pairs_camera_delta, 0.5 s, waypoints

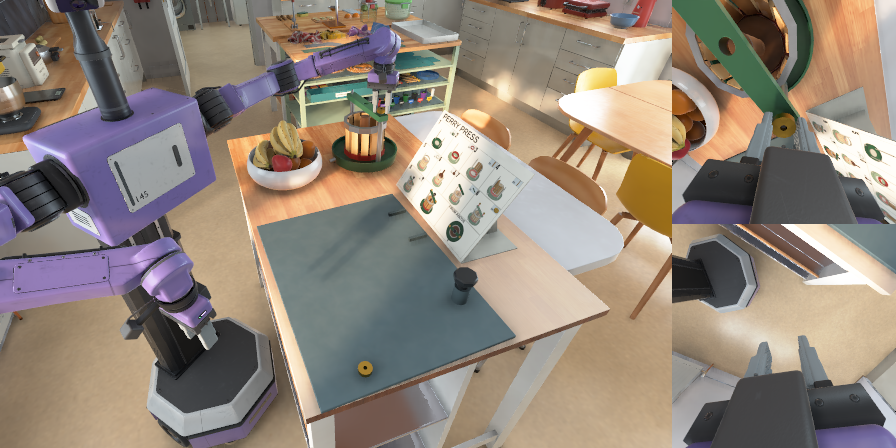R -265 219 747, 6 73 69, 86 32 -41, 38. L 157 -399 1310, 2 77 63, 95 19 -26, 31. Base. Camera 1674, -1 -77 -64

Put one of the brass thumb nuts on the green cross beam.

R: position x=+0 y=-1 z=+0 | L: position x=+0 y=-1 z=+0 rotation rx=+0.3 ry=+21.0 rz=+17.3 grip=-31 | base forward=+0 left=+0 turn_left=+0.1
